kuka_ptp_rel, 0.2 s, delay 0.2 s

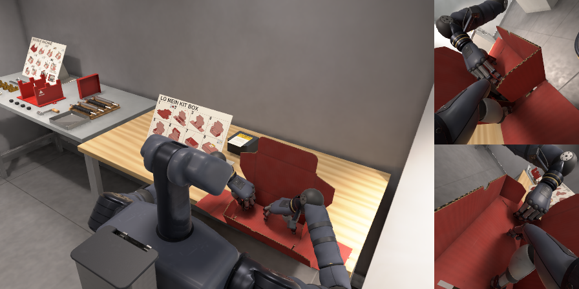R joints 46 23 -37 94 64 -81 -47, 561 -61 816, 25 0 -97, 7 100 2, 96, tips 16 -10 122, 21 102 125, 4 106 125, -12 107 122, -28 104 102. L joints 49 28 -39 91 74 -79 -60, 574 96 821, 31 -3 -95, 8 100 0, 0, tips 15 -43 124, 22 -55 126, 5 -54 124, -12 -52 121, -27 -51 109. Torso joints 580. Base. Camera -378 -363 1696, 74 46 -50, 54 -84 2

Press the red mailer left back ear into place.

R: PTP_REL {A1 0.32, A2 0.78, A3 3.13, A4 5.43, A5 0.17, A6 -1.44, A7 9.27}
R: GRIP(71.6)
R: SET_thumb({thumb_x -0.3, thumb_y 1.2, thumb_z -1.5})
R: SET_index({index_x -0.5, index_y -0.4, index_z -1.2})
R: SET_middle({middle_x 0.0, middle_y -6.8, middle_z 0.0})
R: SET_ring({ring_x 0.1, ring_y -6.1, ring_z 0.1})
R: SET_little({little_x 0.0, little_y -2.5, little_z 1.5})
L: SET_thumb({thumb_x -1.3, thumb_y 7.9, thumb_z 6.0})
L: SET_index({index_x 0.1, index_y -4.3, index_z 2.6})
L: SET_middle({middle_x 0.5, middle_y -2.1, middle_z 1.1})
